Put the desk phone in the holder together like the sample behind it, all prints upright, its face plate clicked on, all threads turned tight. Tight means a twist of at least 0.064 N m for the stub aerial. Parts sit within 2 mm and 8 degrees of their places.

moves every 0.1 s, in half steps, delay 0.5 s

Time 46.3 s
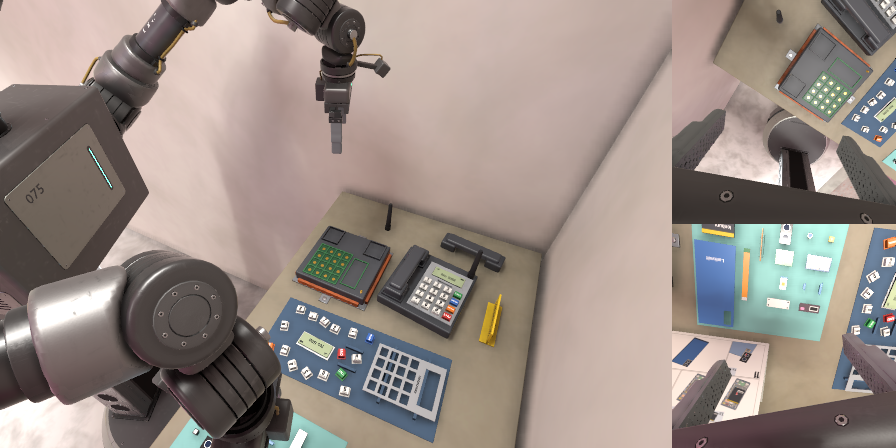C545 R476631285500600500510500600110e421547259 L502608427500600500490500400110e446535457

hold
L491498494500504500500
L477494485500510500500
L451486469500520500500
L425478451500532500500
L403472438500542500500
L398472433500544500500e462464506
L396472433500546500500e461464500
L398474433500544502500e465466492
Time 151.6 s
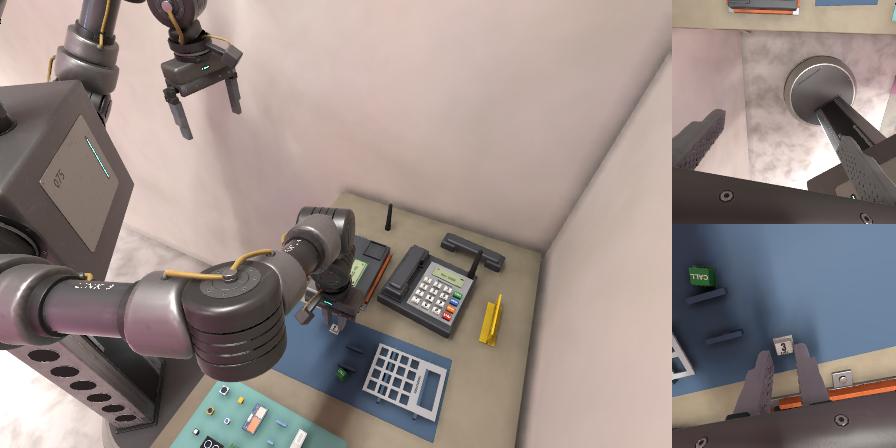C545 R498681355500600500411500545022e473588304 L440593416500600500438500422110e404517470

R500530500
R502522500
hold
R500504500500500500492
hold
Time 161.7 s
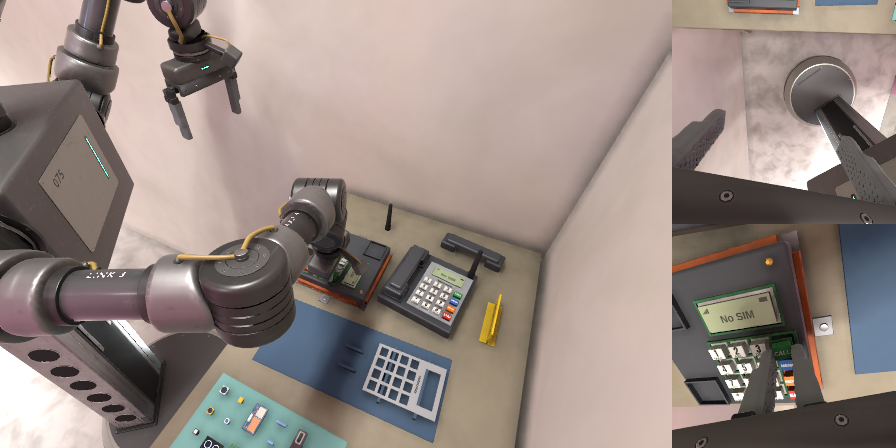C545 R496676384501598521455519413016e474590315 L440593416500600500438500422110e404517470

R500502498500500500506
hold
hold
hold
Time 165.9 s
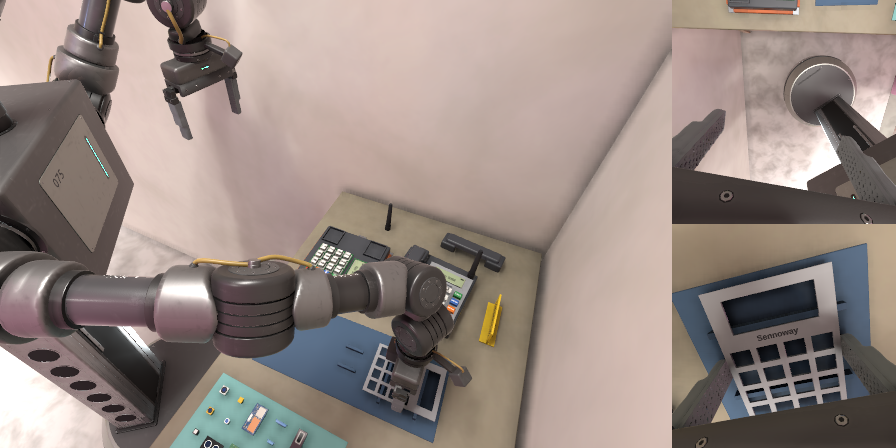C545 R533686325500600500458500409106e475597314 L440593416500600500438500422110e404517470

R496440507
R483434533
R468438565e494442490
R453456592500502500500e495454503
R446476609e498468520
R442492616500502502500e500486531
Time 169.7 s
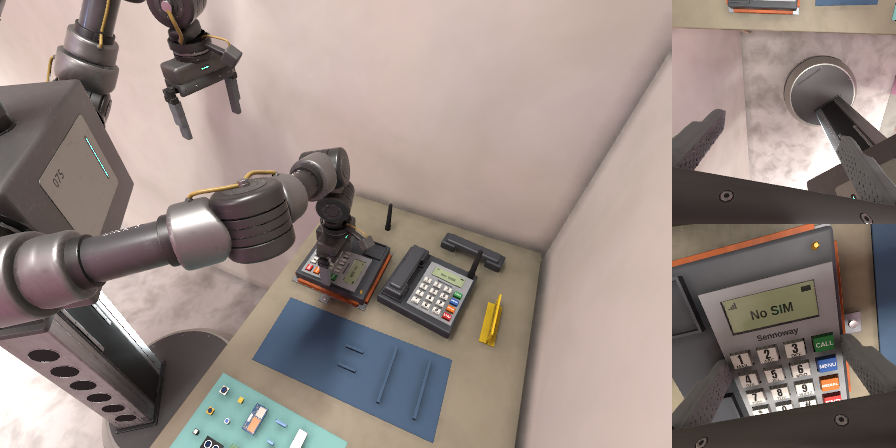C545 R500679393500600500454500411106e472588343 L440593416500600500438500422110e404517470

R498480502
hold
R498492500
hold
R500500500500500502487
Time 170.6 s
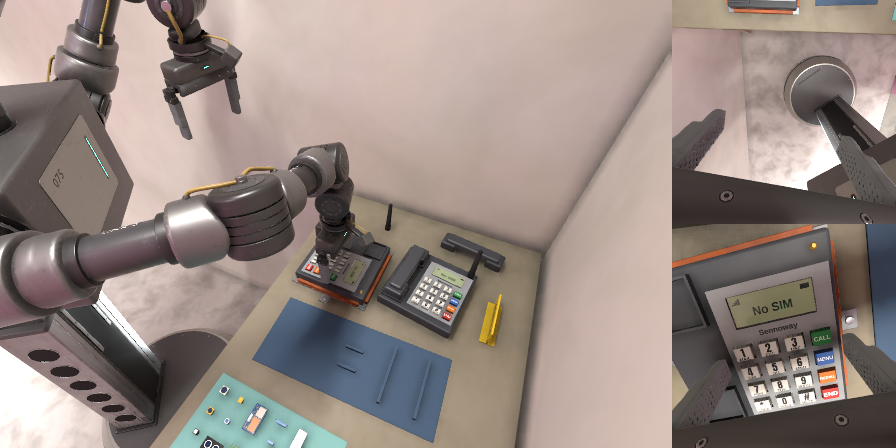C545 R500677393501600500454500411110e472587343 L440593416500600500438500422110e404517470

hold
R500504500
R500508500
R500516500
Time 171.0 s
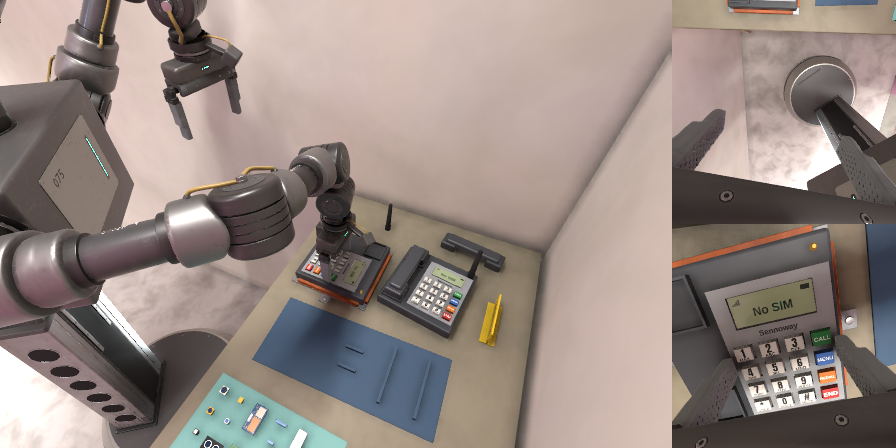C545 R500677393500600499454499411097e471587344 L440593416500600500438500422110e404517470

R500520500
R498522500
R498530500
R498534500
R498536500
R498532500
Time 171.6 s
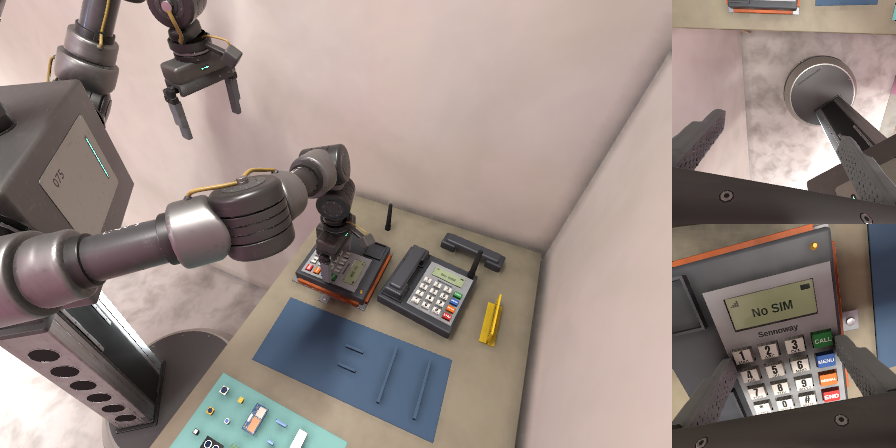C545 R500678393500600499454499411097e472588344 L440593416500600500438500422110e404517470

R498524500
R498512500
R498498500
R498490500
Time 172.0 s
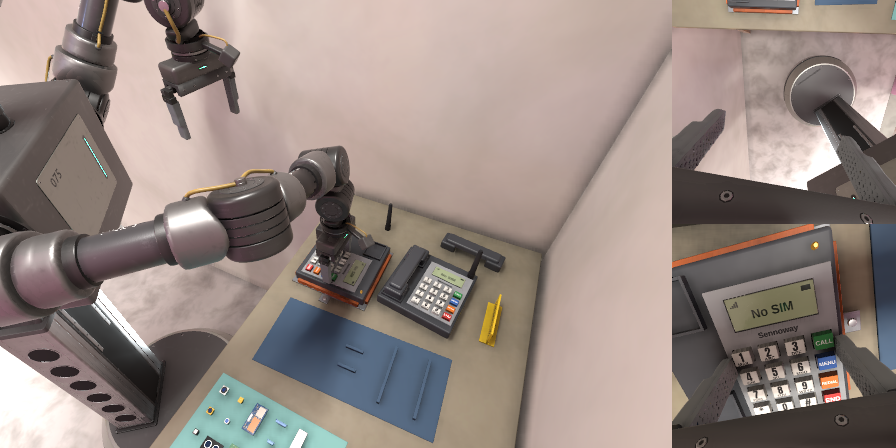C545 R500678393501600500454500411097e472588344 L439593416500600500438500422110e404517471

R498486500
R498486500
hold
hold
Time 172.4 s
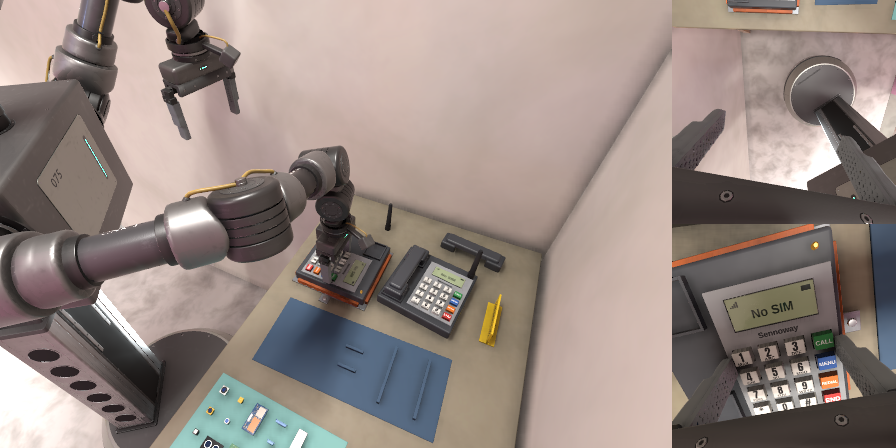C545 R500678393500600500454500411097e472588344 L439593416500600500438500422110e404518471

hold
hold
hold
R500484500
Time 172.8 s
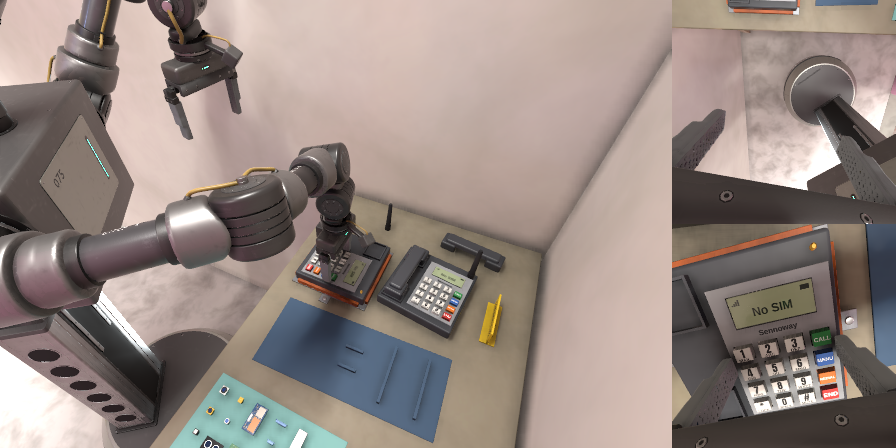C545 R500677393500600499454499411097e472587343 L440593416500600500438500422110e404517470

R504464501500500498460
R520442502502500498460e492454507
R538434502500500500460e484446525
R561450503500500500464e480462545
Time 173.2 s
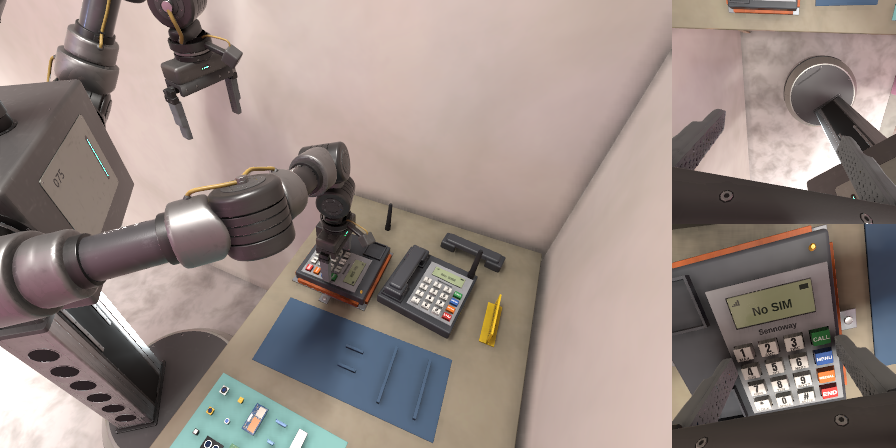C545 R500676393500600499454499411097e472587343 L440593416500600500438500422110e404517470

R571474503
R563494503
R543498501
R520500500
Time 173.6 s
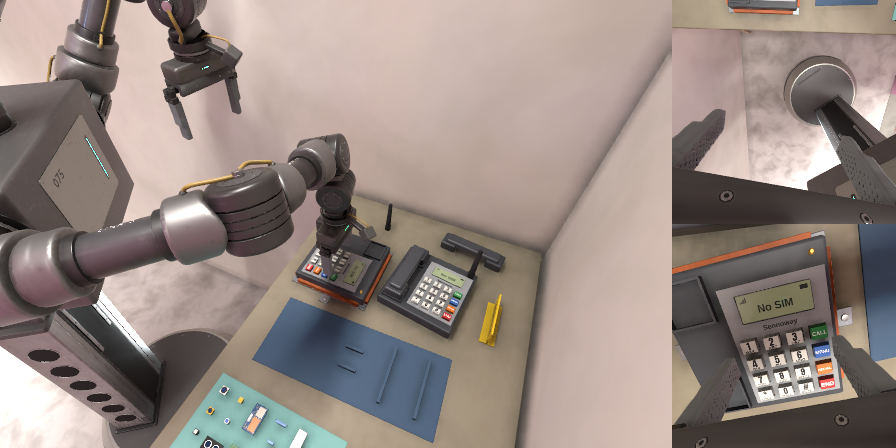C545 R501671393500600500454500411084e471583343 L440593416500600500438500422110e404517470

hold
hold
hold
hold
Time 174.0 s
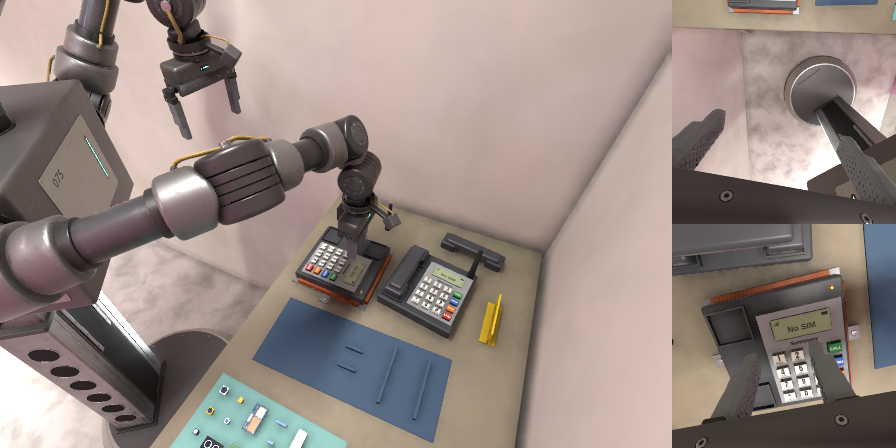C545 R513664394500600500454500411048e467579353 L440593416500600500438500422110e404517470

R498500498
R497500495 B501500502
R493500492 L498500502 B502500504
R491500492 L497500505500498500500 B504500507
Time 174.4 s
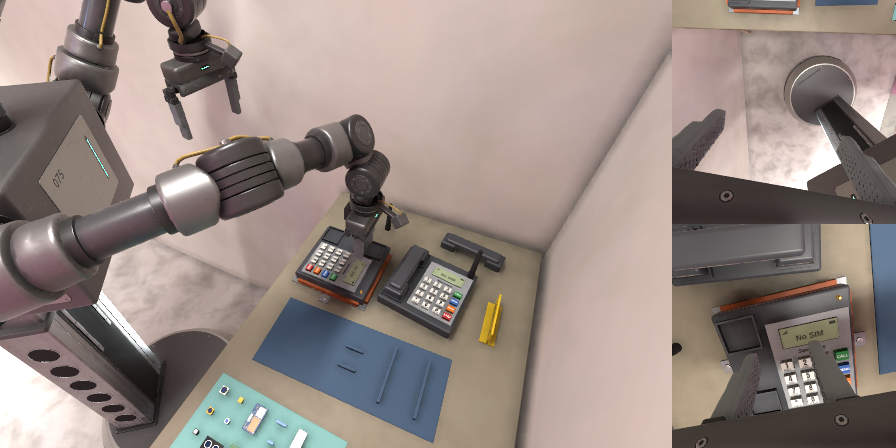C545 R516664394500600500455500411048e466581356 L440593416500600500438500422110e404517470

R490500490500502500500 L498500508 B505500509
R489500485 L498500508500498500500 B507500511
R488502479500504502500 L498500508500498500500 B508500513
R486500472500504500500 L497500505 B509500515
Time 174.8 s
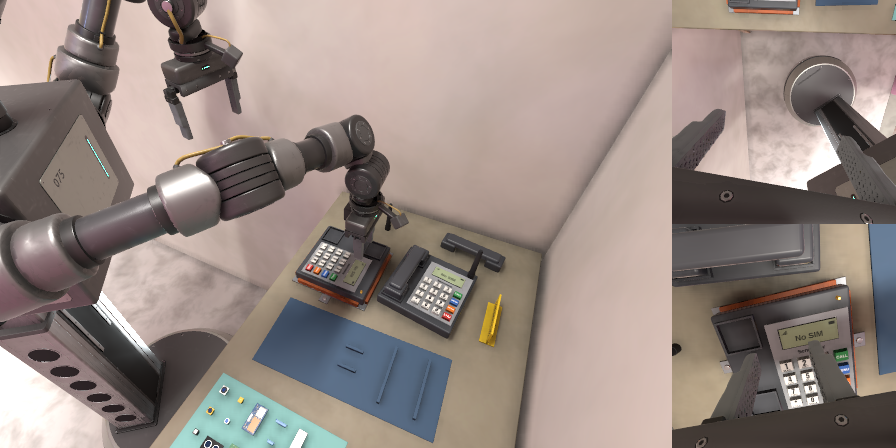C545 R516664394500600500454500411048e467581355 L440593416500600500438500422110e404517471

R482500468500506500500 L497500505500498500500 B509500517
R480498461500506500500 L497500505500498500500 B510500518
R479500457500506500500 L497500505500498500500 B511500519
R478500450500506500500 L497500503500498500500 B513500521
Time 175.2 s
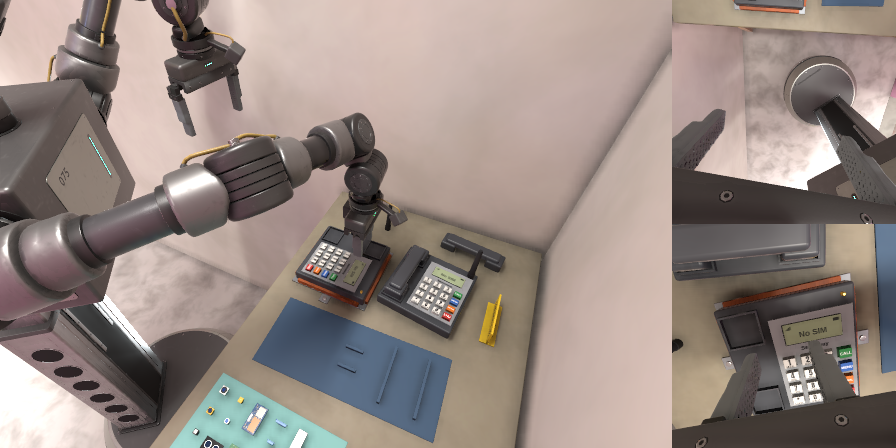C545 R515664396500600500456500410048e471579354 L440593419500600500440500420110e403518473

R478500448500508502500 L499500504 B513500522
R477500446500508502500 L499500504500498500500 B514500524
R475500444500510500500 B514500524
R474500439500510500500 L495500503 B515500525
